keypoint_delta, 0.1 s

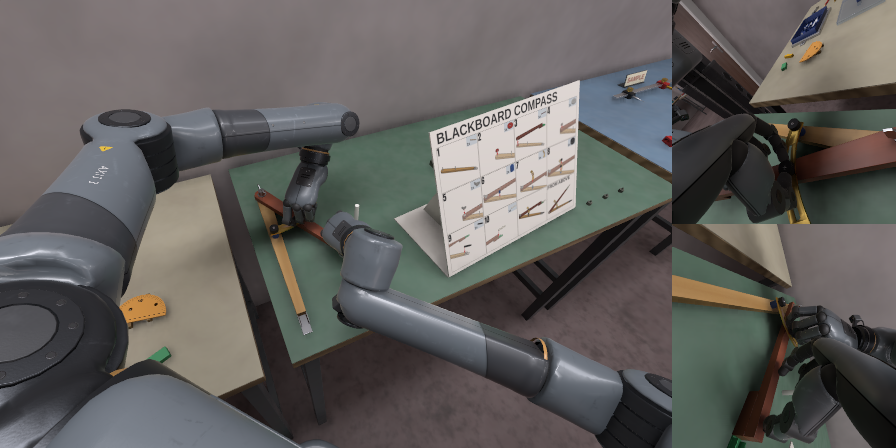R 32 520 401, 34 84 42, -70 -8 71, 36, tips 17 11 123, 27 82 125, 6 44 75, -13 40 67. L -81 535 488, 0 100 0, 33 0 95, 5, tips 17 -29 108, 25 -58 109, 6 -45 63, -14 -42 57. Base. Head 25 49. Camera 569, 0 75 66, 100 0 0

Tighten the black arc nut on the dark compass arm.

R503511502497502501504503495t508501501i500499500m500500500r500500500 L499503501500500495500500506t504480490i498521485m500500500r500501501 B500500500
